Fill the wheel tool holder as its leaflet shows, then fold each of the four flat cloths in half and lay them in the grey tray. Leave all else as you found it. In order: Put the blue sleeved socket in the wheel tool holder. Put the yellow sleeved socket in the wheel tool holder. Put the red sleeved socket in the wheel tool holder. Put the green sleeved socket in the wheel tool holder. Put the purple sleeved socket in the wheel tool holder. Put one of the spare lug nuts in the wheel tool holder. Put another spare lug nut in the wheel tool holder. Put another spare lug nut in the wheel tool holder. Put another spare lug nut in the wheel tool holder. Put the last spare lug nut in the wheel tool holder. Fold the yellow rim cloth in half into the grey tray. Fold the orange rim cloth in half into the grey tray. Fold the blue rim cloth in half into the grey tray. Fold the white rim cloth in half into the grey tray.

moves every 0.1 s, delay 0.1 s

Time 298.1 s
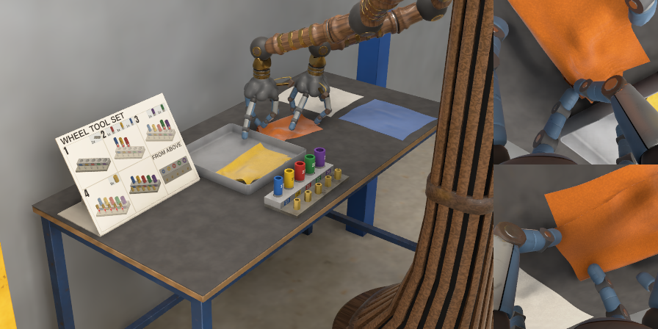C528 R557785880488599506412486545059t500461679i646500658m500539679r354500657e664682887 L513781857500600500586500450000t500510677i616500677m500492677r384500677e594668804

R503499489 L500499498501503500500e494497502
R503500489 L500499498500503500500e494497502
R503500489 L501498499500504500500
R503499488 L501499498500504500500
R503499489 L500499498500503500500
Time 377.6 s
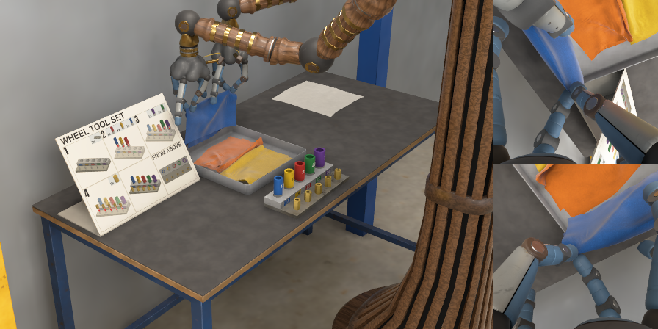C528 R487743845500600500411500545000t500491675i615500677m500508673r384500677e587649865 L456743806500600500596500471000t500502680i616500677m500487682r384500677e555687776

R507506494 L507506494
R509508492 L508508493e504503499
R510509491 L509509492501499500500
R510509490 L510509491
R510509490 L510509489
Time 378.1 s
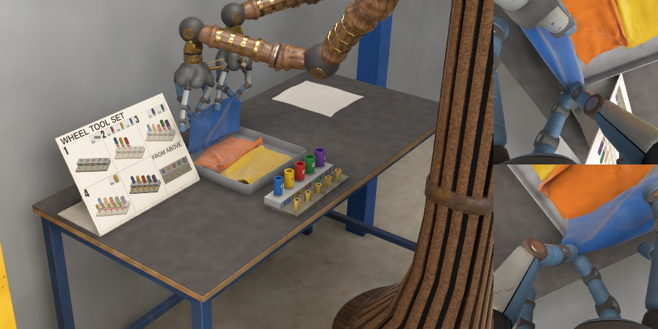C528 R490747841500600500411500545000t500491675i615500677m500508673r384500677e589652866 L459747803500600501596500471000t500502680i616500677m500487682r384500677e559691774

R511508490 L511508489
R512508490e502505499 L511507490
R512507489500499500500e501503499 L511507489499502500500
R511506489 L512507489499503500500
R512506488 L512507488500504500500
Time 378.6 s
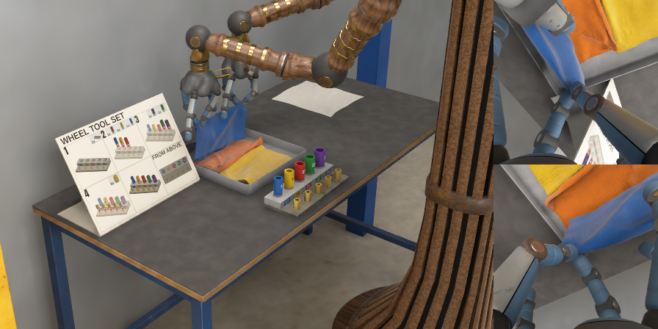C528 R496752835500600500410500545000t500491675i615500677m500508673r384500677e592656867 L465752797500600500595500470000t500502680i616500677m500487682r384500677e565696769

R512506488 L512506487500504500500
R513506487 L512505487500504499500
R513505488 L513505488500504499500
R513505489 L513505489500504500500
R513504489 L513505489500504500500
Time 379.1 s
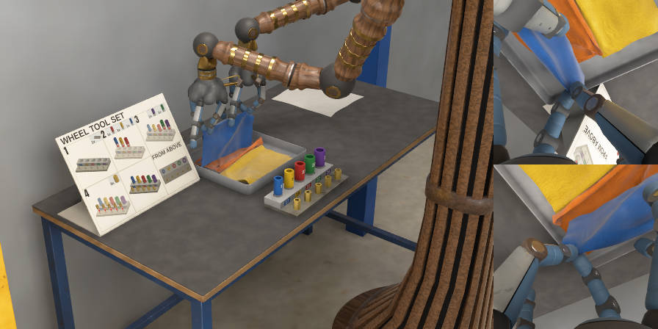C528 R502756829499600500410499544000t500491675i615500677m500508673r384500677e596660868 L471756790500600500593500462000t500502680i616500677m500487682r384500677e570702762

R513504489e502504500 L513505489500503500500
R513504489e502503500 L513504489500502500500
R513504490e503504500 L512504489500503500500
R513505490e503505500 L513505490500503500500
R513505489 L513505489500502499500
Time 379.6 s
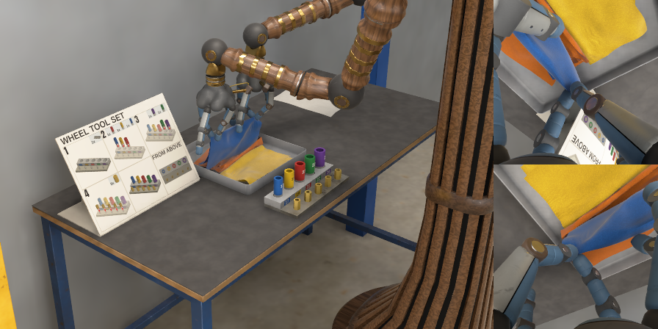C528 R508759823500600500410499545000t500491675i615500677m500508673r384500677e599662869 L478759784500600500590500457000t500502680i616500677m500487682r384500677e576707754

R513505489 L513505489
R513505490 L513505490
R514506491 L514507490
R514507490 L514506490
R513507490 L513507489e508505486
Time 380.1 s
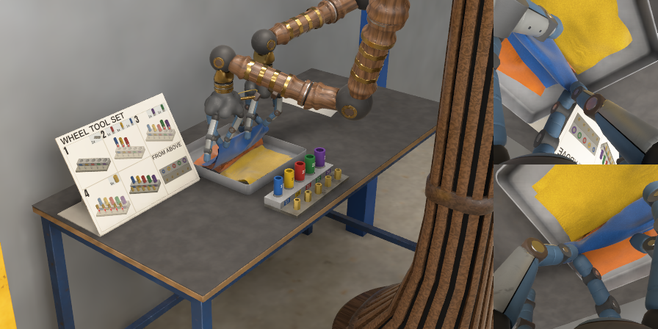C528 R515762818500600500410500545000t500491675i615500677m500508673r384500677e602666870 L485762779500600500590500456000t500502680i616500677m500487682r384500677e581712745

R513507490 L513507490e508505486
R513508490 L513508491e507505484
R513509490 L513509490e506505482
R513509491 L513509490e506505480
R513510491 L513510490e505505479
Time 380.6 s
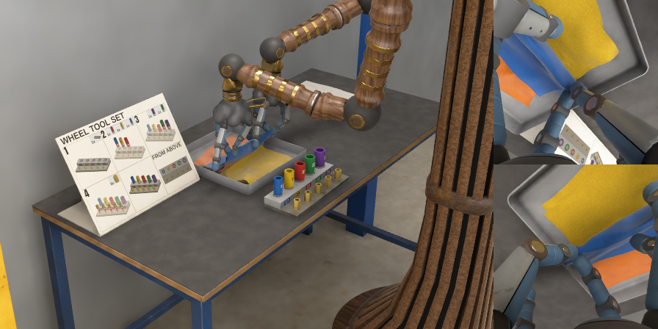C528 R522767812500600500410500544000t500491675i615500677m500508673r384500677e605670869 L491767774500600500590500456000t500502680i616500677m500487682r384500677e585715734

R513511490 L513511490e504505478
R513512490 L512511491e503504477
R512512491 L512511491e502503476
R511512491 L512511491
R511512492 L511512492
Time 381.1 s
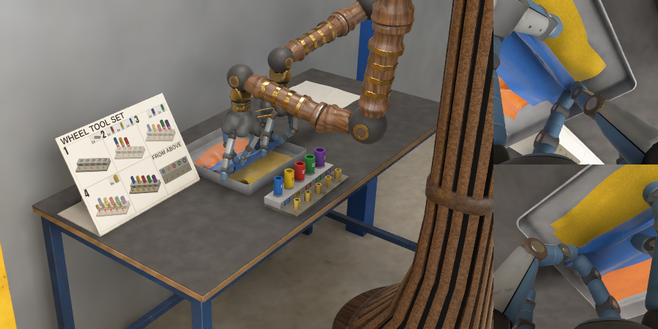C528 R528774807500600500410500545000t500491675i615500677m500508673r384500677e608674868 L498774769500600500590500456000t500502680i616500677m500487682r384500677e587718719

R511512493e502504497 L511512492
R510512493 L511511493
R508511494 L509509494e498500481
R507509495 L507508494e498500484
R506506496 L505505496e499499491
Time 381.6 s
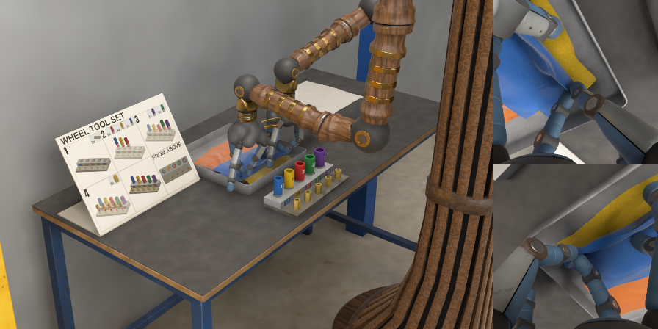C528 R533781803500600500410500545000t500491675i615500677m500508673r384500677e610678866 L502780765501600500590499456000t500502680i616500677m500487682r384500677e587718706

R505504498 L504503498e501499497
R503502499 L503502499e501500501
Le501501502
L501499500
hold
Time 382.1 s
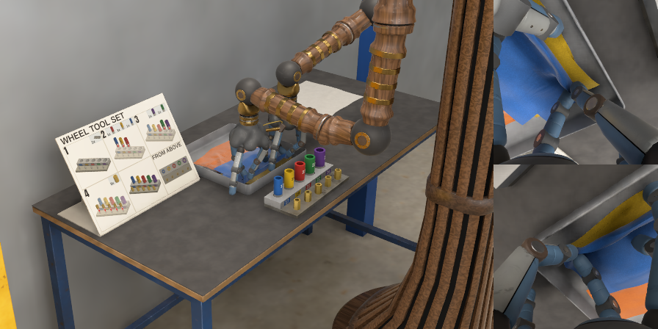C528 R534783802500600500410500544000t500491675i615500677m500508673r384500677e611679865 L503782764501600500590499456000t500502680i616500677m500487682r384500677e587718702

hold
R501497501 L501498500
R500495501 L501497500
R500494501
R501495501 L501498500500501501500
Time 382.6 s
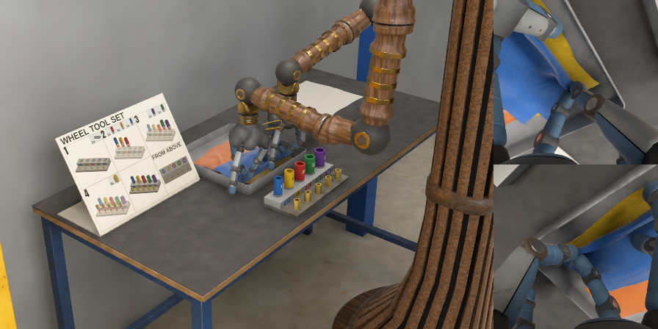C528 R534781803500600500410500544000t500491675i615500677m500508673r384500677e611679865 L503781764501600500590499456000t500502680i616500677m500487682r384500677e587718702

R501496501
R501498500
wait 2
Rt500514491i503500499m500480486r497500499 Lt500475484i503500499m500538471r498500499
Rt500503497i512500494m500493495r486500492 Lt500492493i514500493m500520484r486500492
Rt500490502i522500488m500509503r483500490 Lt500512499i521500487m500498495r479500488
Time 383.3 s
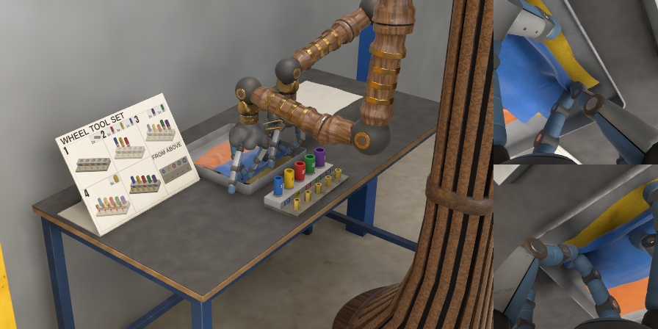C528 R534780803500600500410500544000t500491675i616500676m500508673r383500677e611678866 L503781764500600500589500455000t500502680i616500677m500487682r384500677e587718702

Rt500486504i521500487m500515506r480500487 Lt500520500i524500484m500490498r479500487
Rt500486505i516500489m500517507r481500486 Lt500522500i517500487m500488499r483500487
Rt500493502i511500491m500510504r487500490 Lt500514499i510500492r489500491
Rt500499500m500503501 Lt500504499m500496501
hold
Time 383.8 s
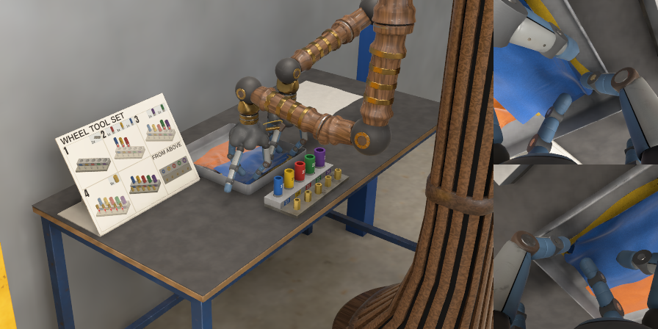C528 R534780803500600500410500544028t500476679i643500660m500523679r357500659e611678866 L503781764500600500589500455028t500525679i644500659m500477678r357500660e587718702

Li501500499
Lt500499500m500501500
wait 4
R501497500 L502497500
R501493500 L502493500
R501489500 L501488500
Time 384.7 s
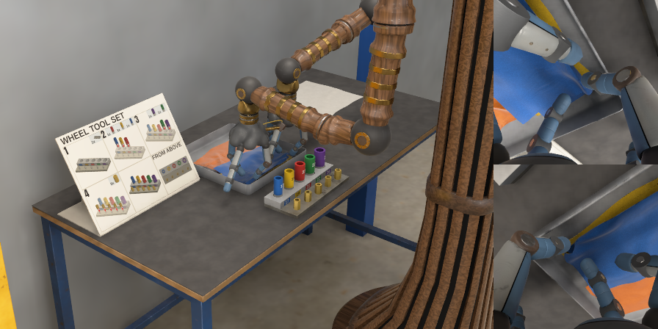C528 R534780803500600500410500544028t500476679i646500657m500524679r354500658e611678866 L503781764500600500589500455028t500524679i646500657m500476679r354500657e587718702

R502485500 L501484500
R501480501 L501479501
R498476503e495489507 L499475503
R494475506e492486507 L495474506
R491476508 L492476508
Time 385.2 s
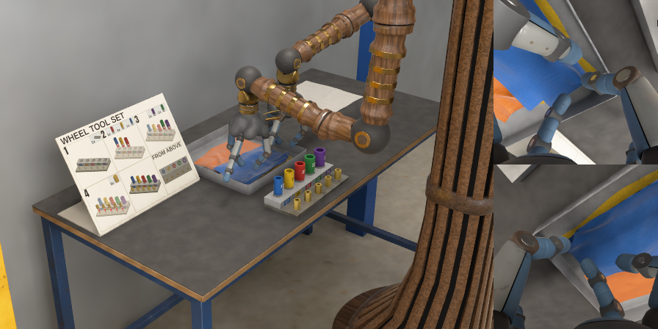C528 R533771803499600500410499545028t500476679i646500657m500524679r354500658e610675869 L503771764500600500589500455028t500524679i646500657m500476679r354500657e587718705

R490478509 L490478510
R489478510 L489477511500499500500
R490479509 L490479510
R492482508 L491482508
R494486505e493490503 L493486506
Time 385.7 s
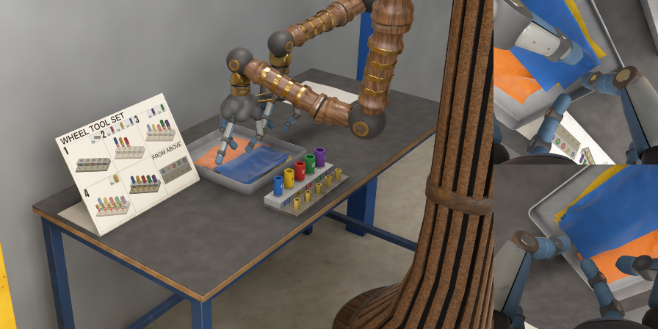C528 R527759808500600500410500544028t500476679i646500657m500524679r354500658e607669872 L496759770501600501590500456028t500524679i646500657m500476679r354500657e587717726

R496490503 L496489504
R497493502 L498493502
L500497501
hold
hold
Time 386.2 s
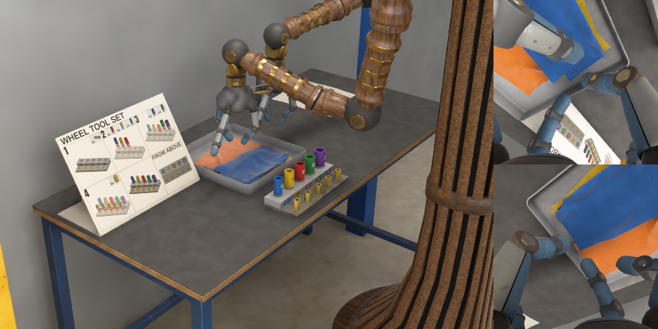C528 R524754810500600500410500544028t500476679i646500657m500524679r354500658e605666873 L494754772501600501590500456028t500524679i646500657m500476679r354500657e586716734

hold
R504499504
R506499508
R508499512 L501501501
R511500516 L501504501500501501500
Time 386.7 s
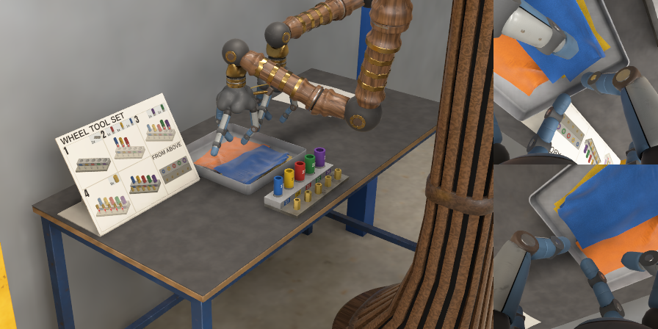C528 R526754812500600500410500544028t500476679i646500657m500524679r354500658e607666875 L494754772500600501590500456028t500524679i646500657m500476679r354500657e586716734

R514500521 L500507502501501502500
R515499523e517497515 L500510502502501503500
R515499524e517495516 L499512503502501504500
R516499525 L498514503502501504500
R516499524 L499515504502502504500
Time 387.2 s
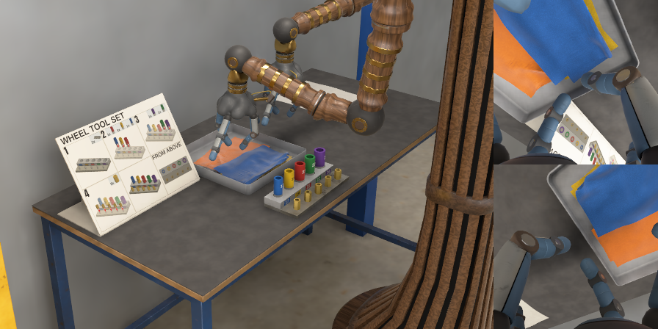C528 R533754825499600500410499544028t500476679i646500657m500524679r354500658e616665882 L492760773496600503589505454028t500524679i646500657m500476679r354500657e587717729

R515499524 L499516503502502504500
R514500521 L499516503503502504500
R511500518e511496509 L498515503503501504500
R508499513e506495507 L498515503502501504500
R506499508 L498516503502502504500
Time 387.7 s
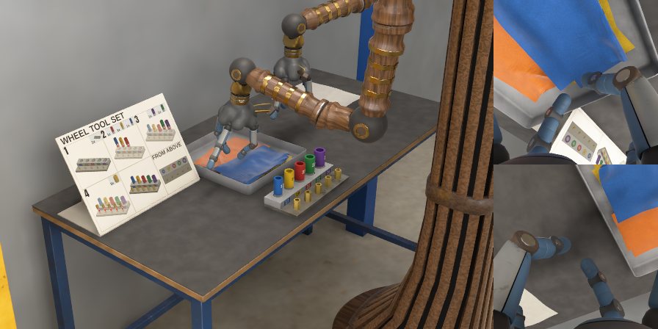C528 R539754837499600500410499544028t500476679i646500657m500524679r354500658e627664889 L491769776489599506587513452028t500524679i646500657m500476679r354500657e588718720

R504499504 L498516503502502504500
L499515503503501504500
L499516502502501503500
L499516500501501502500
L500513500
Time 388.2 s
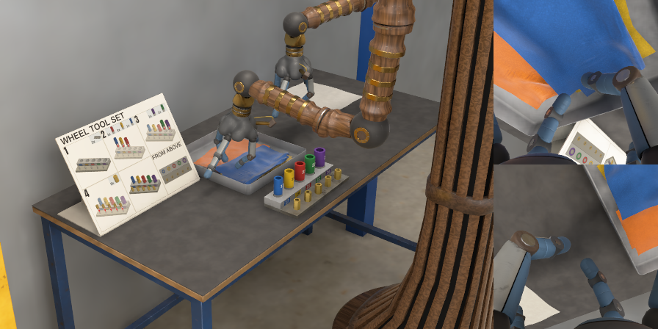C528 R540754838500600500410500544028t500476679i646500657m500524679r354500658e629664891 L489778778483598509584519450028t500524679i646500657m500476679r354500657e588719713

L501511500501500501500
L501508500
L502505499
L501502499
hold
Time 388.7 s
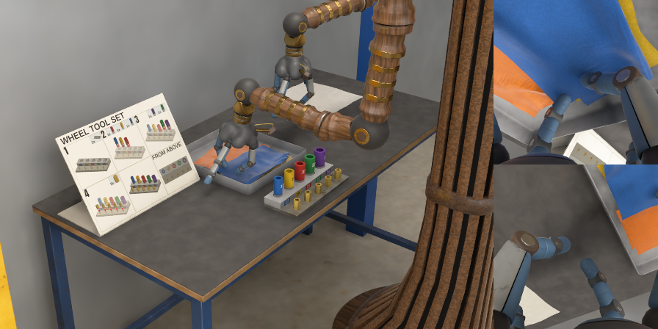C528 R540754838500600500410500544028t500476679i646500657m500524679r354500658e629664891 L489783778482598510584521450028t500524679i646500657m500476679r354500657e588719711

hold
hold
L502499498
L502499497
L503499495
L504499494
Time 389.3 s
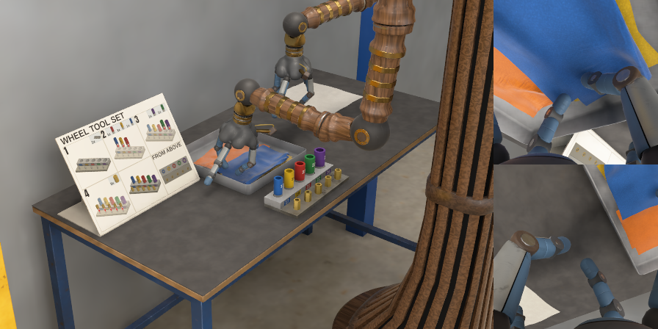C528 R540754838500600500410500544028t500476679i646500657m500524679r354500658e628664891 L489783777482598510584521450028t500524679i646500657m500476679r354500657e588719710

L505500492
L505499492
L505499491
L505499491e497498488
L504499492
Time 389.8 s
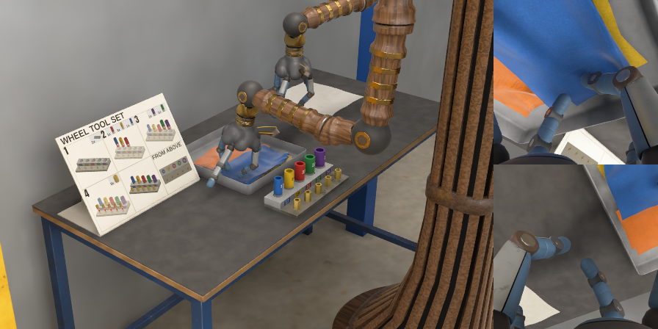C528 R540754838500600500410500544028t500476679i646500657m500524679r354500658e628664891 L492783773482598510584521450028t500524679i646500657m500476679r354500657e587718703

L503499493
L503500495
L503500497
L502499498
hold
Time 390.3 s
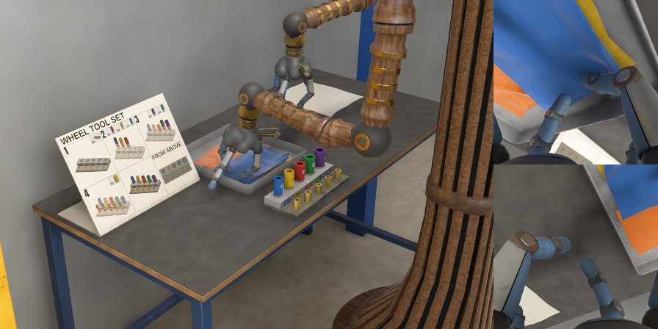C528 R540754838500600500410500544028t500476679i646500657m500524679r354500658e628664891 L493783771482598510584521450028t500524679i646500657m500476679r354500657e587718697

hold
L501500500
L501501500
hold
L501500499
hold
L501500500
L501500500
hold
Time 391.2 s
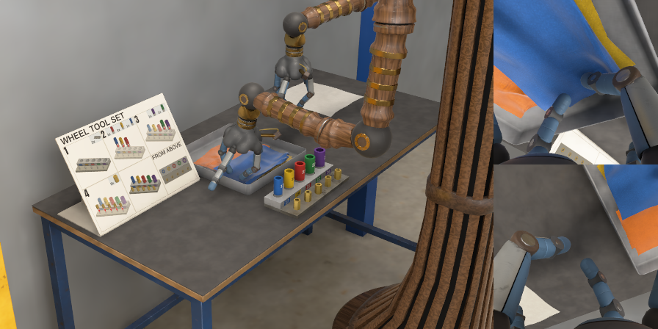C528 R540754838500600500410500544028t500476679i646500657m500524679r354500658e628664891 L493784770482598510584521450027t500523678i646500657m500476679r354500657e587718697

hold
L501500498t500501501
L502500497
L503500496
L503500495
L504500493
L505500492t500502501
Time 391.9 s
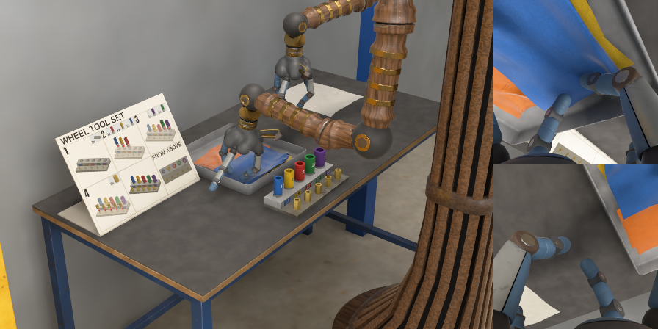C528 R540754838500600500410500544028t500476679i646500657m500524679r354500658e628664891 L494784769482598510584521450027t500523678i646500657m500476679r354500657e587717695

L505500492
L505500492t500503502
L504500493
L503500495
L503500496t500504501
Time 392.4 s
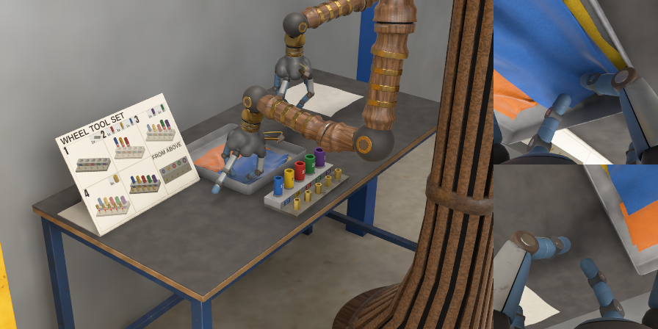C528 R540754838500600500410500544028t500476679i646500657m500524679r354500658e628664891 L496784765482598510584521450026t500522679i646500657m500476679r354500657e587716689

L502500497
L501500498
hold
hold
L501497500
L501492500
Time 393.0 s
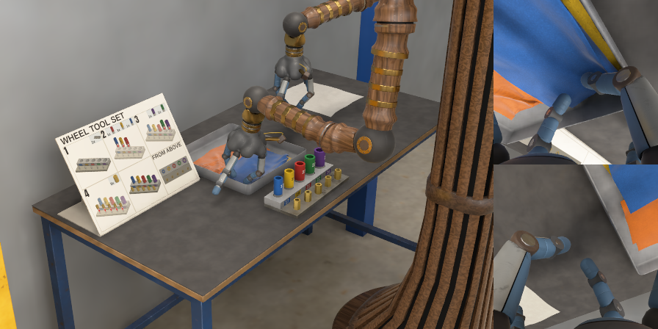C528 R540754838500600500410500544028t500476679i646500657m500524679r354500658e628664891 L496784764482598510584521450028t500524679i646500657m500476679r354500657e587716687

L501487500
L501483500t500499500
L502480502499500499500t500498499
L503477505499499498500e497503518
L504477510498499497500e497504526
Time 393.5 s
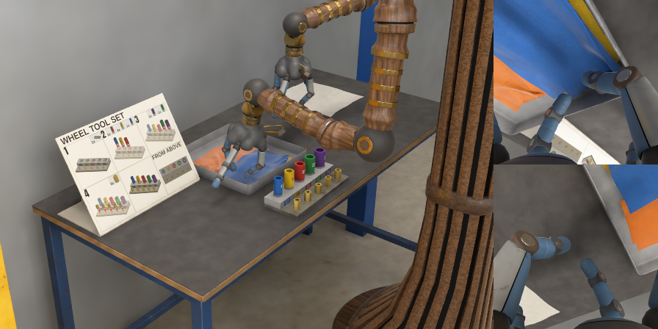C528 R540754838500600500410500544028t500476679i646500657m500524679r354500658e628664891 L496777764482598510584520450029t500525679i646500657m500476679r354500657e587716688

L506478513497499496500
L507480515497498495500
L507480515497498495500
L507480515497498496500
L507480515498498496500
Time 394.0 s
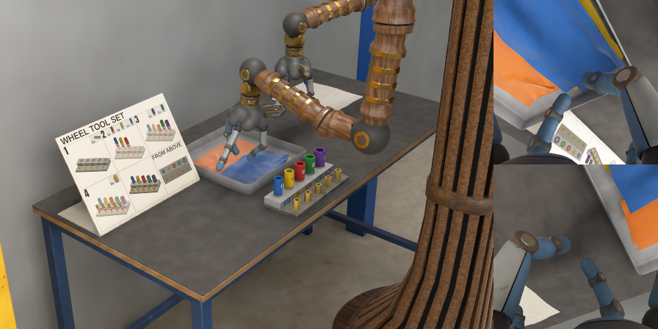C528 R540754838500600500410500544028t500476679i646500657m500524679r354500658e628664891 L499765771490599506587511452028t500524679i646500657m500476679r354500657e587718705

L506480515498498496500
L506481515497498496500
L506484513497499497500
L505486510498499497500
L503489507498499498500e504495532
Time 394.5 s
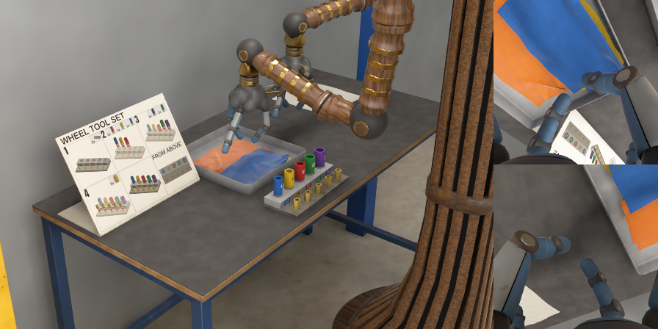C528 R540754838500600500410500544028t500476679i646500657m500524679r354500658e628664891 L502755779497600502589503454028t500524679i646500657m500476679r354500657e588717726

L502492505e506495529
L503496503499500499500
hold
L501500499
hold
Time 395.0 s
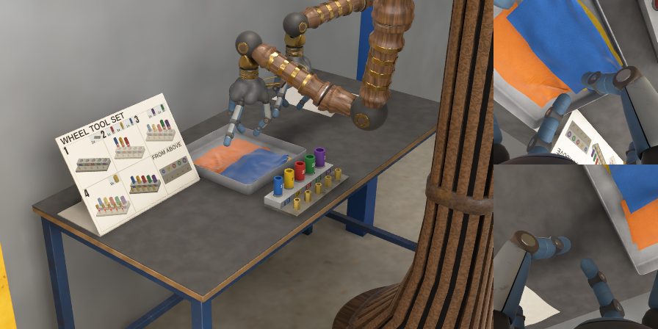C528 R540754838500600500410500544028t500476679i646500657m500524679r354500658e628664891 L503751782500600500589500455028t500524679i646500657m500476679r354500657e590716736

hold
hold
hold
L500500499
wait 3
B500497500
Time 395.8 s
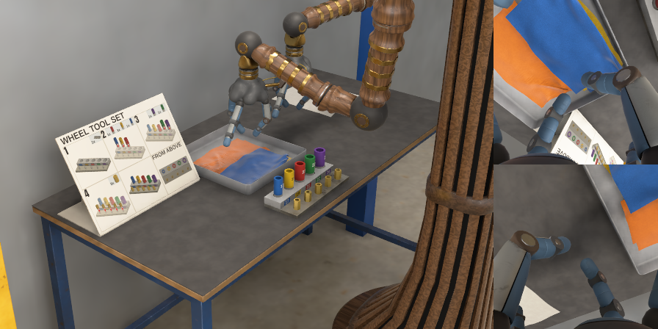C528 R540754838500600500410500544028t500476679i646500657m500524679r354500658e629664891 L503752782500600500589500455028t500524679i646500657m500476679r354500657e590716736

B500490500
L502499499 B501480500
B502469500
B502459499
B502451499
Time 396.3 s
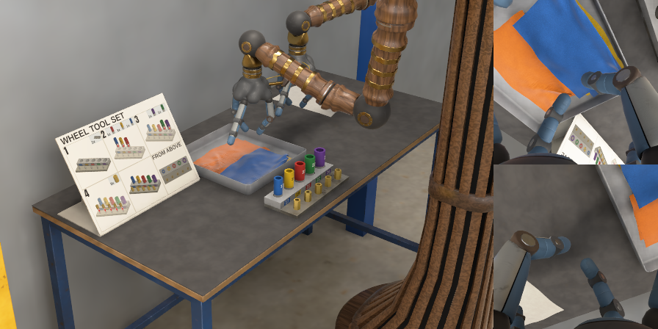C528 R545754844500600500410500544028t500476679i646500657m500524679r354500658e633664897 L507752787500600500589500455028t500524679i646500657m500476679r354500657e595716742

B502446499
B502442500
B502441500
B503441499
B503444499
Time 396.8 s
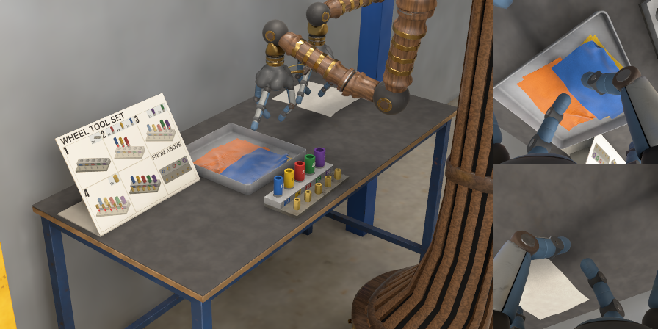C528 R563754869500600500411500545028t500476679i646500657m500524679r354500658e651664922 L526752813500600500589500455028t500524679i646500657m500476679r354500657e613716766

B502448499
B502454499
B502462500
B501472500
B500482500
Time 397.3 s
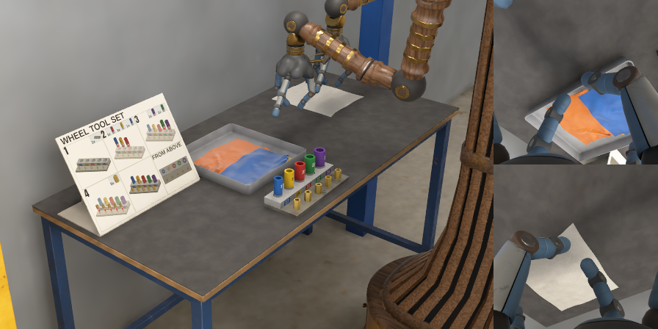C528 R580754892499600500411500545028t500476679i646500657m500524679r354500658e668664944 L542751836500600499589500454028t500524679i646500657m500476679r354500657e629716788

B500492500
hold
hold
hold
hold
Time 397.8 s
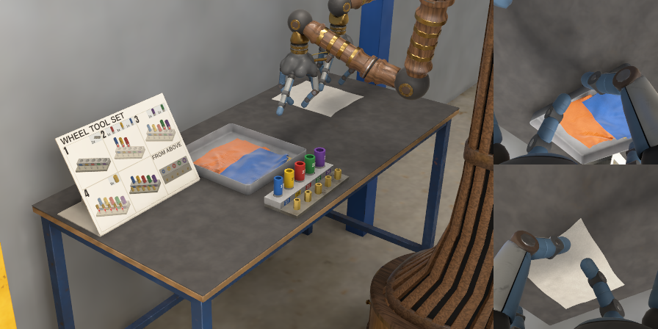C528 R582754895500600500411500545028t500476679i646500657m500524679r354500658e671664947 L544752838500600500589500455028t500524679i646500657m500476679r354500657e631716792

hold
hold
hold
hold
hold
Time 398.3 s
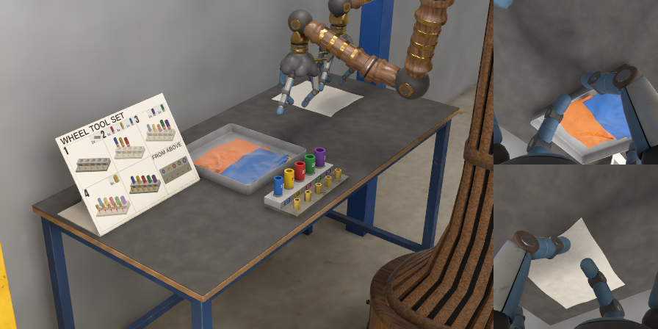C528 R583754896500600500411500545028t500476679i646500657m500524679r354500658e671664948 L545752839500600500589500454028t500524679i646500657m500476679r354500657e632716792

R501500503t500495500m500505500 L502500504t500505500m500495500
R501500508t500489500m500511500 L503501511t500511500m500489500
R502501514t500484500m500516500 L504502518t500515500m500484500
R502502519t500485500m500516500 L504502523t500514500m500484500
R503502524 L505502529t500509500
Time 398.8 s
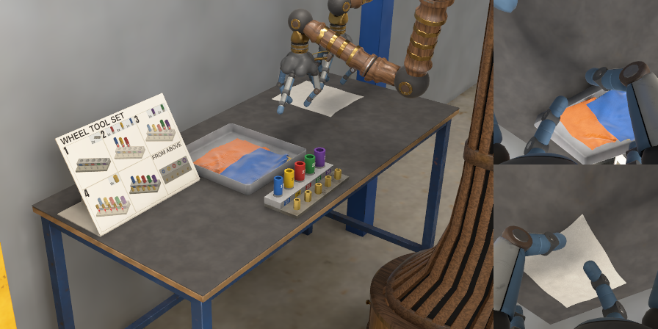C528 R583754899500600500411500545048t500466679i646500657m500533679r354500658e672663949 L545752843500600500589500455048t500535679i646500657m500467679r354500657e632715795

R503502527 L506504534
R502503528e507494507 L507504536
R502503528 L507504536
R502503529 L506504536
R502502529 L506503536501499500500e503487528
